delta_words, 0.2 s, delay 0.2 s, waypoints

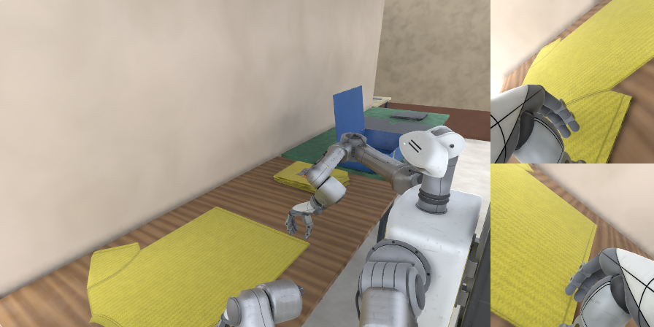R 186 689 1022, 0 100 0, -77 0 64, 40, tips 14 23 134, 25 79 135, 6 79 135, -11 79 131. L -19 688 568, 0 100 0, 77 0 -64, 39, tips 14 -23 134, 25 -79 135, 6 -79 135, -11 -79 131. Base. Camera 741, -1 36 93, 100 2 0

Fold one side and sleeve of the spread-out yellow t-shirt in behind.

R right 7 down 36 near 3 tipaway 0 open 1t499500500i500500500m500499500r500500500 L right 2 down 35 near 2 open 1t499500500i500500500m500500500r500500500
